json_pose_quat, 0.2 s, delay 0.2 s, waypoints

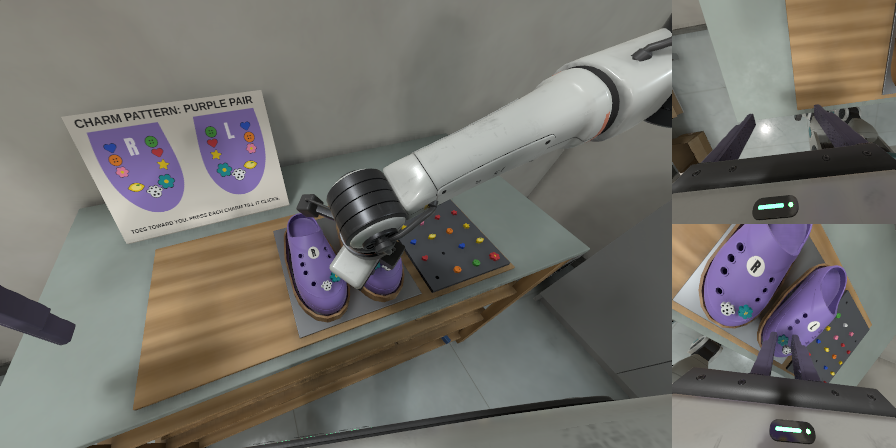R 395 -113 926, 33 -21 -92, 65 -65 39, 27. L 271 368 1022, 0 0 -100, 22 -98 0, 110. Base. Head -7 49. Camera 147 -9 1335, 65 -8 -76, -12 -99 0
{"right": {"position": [0.395, -0.113, 0.926], "rotation": [0.167, 0.901, 0.384, 0.114], "gripper": 0.027}, "left": {"position": [0.271, 0.368, 1.022], "rotation": [0.000, -0.994, -0.112, 0.000], "gripper": 0.110}, "base": [0.000, 0.000, 0.000], "head": [-0.122, 0.859]}

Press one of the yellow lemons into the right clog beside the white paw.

{"right": {"position": [0.412, -0.145, 0.956], "rotation": [0.136, 0.858, 0.490, 0.075], "gripper": 0.024}, "left": {"position": [0.271, 0.369, 1.023], "rotation": [-0.003, -0.994, -0.113, 0.000]}}
